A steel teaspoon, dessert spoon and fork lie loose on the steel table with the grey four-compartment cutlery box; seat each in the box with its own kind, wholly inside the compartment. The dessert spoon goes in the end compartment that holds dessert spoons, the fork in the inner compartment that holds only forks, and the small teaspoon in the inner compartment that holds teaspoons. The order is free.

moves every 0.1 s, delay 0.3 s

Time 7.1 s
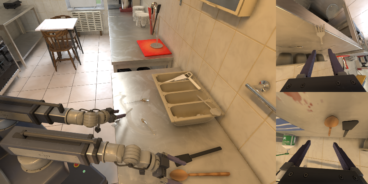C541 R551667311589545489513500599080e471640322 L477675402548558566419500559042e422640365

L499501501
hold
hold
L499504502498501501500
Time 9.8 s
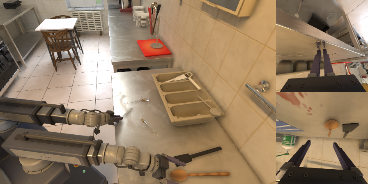C541 R552669311589544488513500599080e471640322 L476683400545567559420500561009e422640367

R500470501e500475500 L500470501e500475499
R500472501e500475500 L499472502e501475500
R499471501e499475500 L499471501e500475500
R499471501e499475500 L499472501e500475500
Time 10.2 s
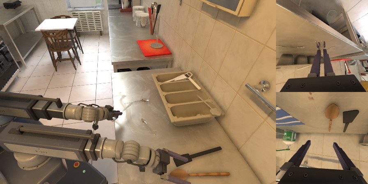C541 R551657311590542488513500599080e470630322 L475671400546565560420500561009e422630366

R499471501e499476500 L500472501e501476499
R499473501e500476499 L500474501e501476500
R499478501e502476499 L499478501e502476502
R499485501e502483499 L499485501e502483501
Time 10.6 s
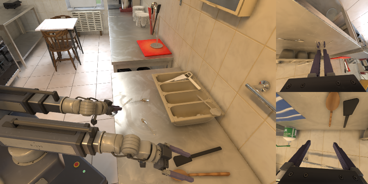C541 R552647311590542488513500599080e470620322 L475661400546565560420500561009e422620366

hold
hold
hold
hold
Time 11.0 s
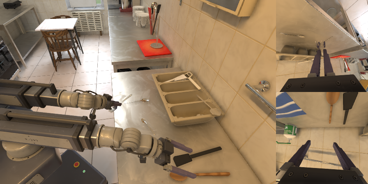C541 R551639311589544489513500599080e471611322 L475653400545566559420500561009e422611367

L512499504500504500500
L527498509500509500500
L544498514501514500500
L553497517501518499500
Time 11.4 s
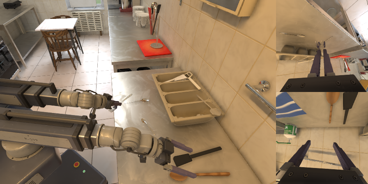C541 R551639311589544489513500599080e471611322 L476653400545567559421500561009e422611367

L557496517501520498500
L557496517500520498500
L557496517500519498500
L557496518501519499500
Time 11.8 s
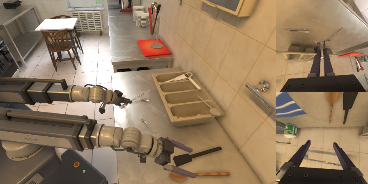C541 R552639311589544489513500599080e471611322 L493652405556566550434499575009e431611374

L557496518501519499500
L557497517500519499500
L556499516499517500500
L555501515499514501500
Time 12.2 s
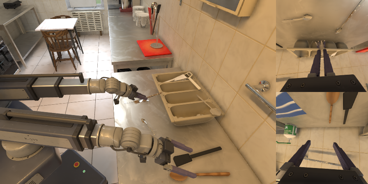C541 R552639311589544489513500599080e471611322 L513652411567565536452500588009e446611387

L555505514499511504500
L554509514499509506500
L551515512498506510500
L547520511497504514500
